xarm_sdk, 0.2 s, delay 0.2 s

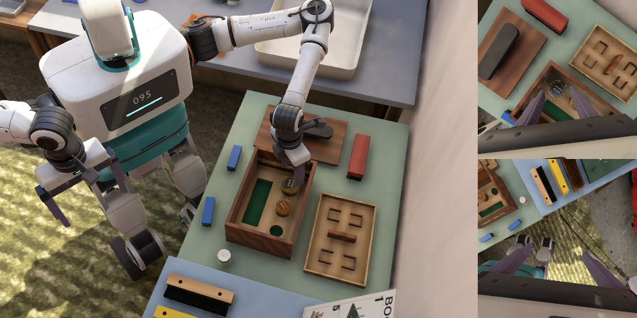R 300 -222 337, 0 0 -100, 0 -100 0, 128. L 402 288 115, 3 14 -99, 98 -19 0, 64. Base. Camera 890 -256 1190, -47 34 -81, 60 80 -2
right.set_servo_cartesian([299.7, -221.6, 337.4, -180.0, 0.0, 0.0])
right.set_gripper_position(850)
left.set_servo_cartesian([402.3, 287.8, 115.2, 179.9, -8.5, 79.2])
left.set_gripper_position(424)
base.move(0.0, 0.0, 0.0)

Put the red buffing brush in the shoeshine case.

right.set_servo_cartesian([299.7, -221.5, 337.4, -180.0, 0.0, 0.0])
left.set_servo_cartesian([413.6, 356.2, 138.2, 180.4, -8.4, 91.5])
left.set_gripper_position(477)
